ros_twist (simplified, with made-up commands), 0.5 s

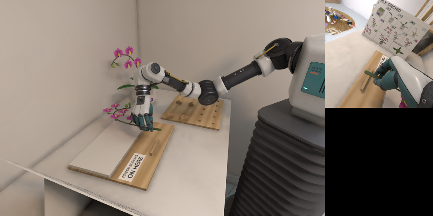R 545 -342 907, -17 16 -97, 69 72 0, 4, tips 15 35 125, 22 55 126, 4 53 124, -13 50 122, -28 50 110. Base. Camera 824 236 1333, -45 -77 -46, -87 50 2

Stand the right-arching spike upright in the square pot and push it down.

twist: {linear: {x: -0.014, y: -0.050, z: 0.132}, angular: {x: -0.52, y: -0.43, z: -0.11}}
gripper: {position: 0.000}
thumb: {thumb_x: 0.000, thumb_y: 0.000, thumb_z: 0.000}
index: {index_x: 0.000, index_y: 0.000, index_z: 0.000}
middle: {middle_x: 0.000, middle_y: 0.000, middle_z: 0.000}
ring: {ring_x: 0.000, ring_y: 0.000, ring_z: 0.000}
little: {little_x: 0.000, little_y: 0.000, little_z: 0.000}
cmd_vel: {linear: {x: 0.000, y: 0.000}, angular: {z: 0.000}}
